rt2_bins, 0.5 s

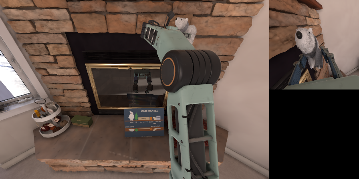R 677 -175 918, 48 -87 -8, -87 -49 1, 55. Base. Head 0 31. Camera 10 135 919, 86 0 -51, 0 -100 0

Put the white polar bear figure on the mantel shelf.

0 126 122 159 128 127 140 156 128 128 128 128 128
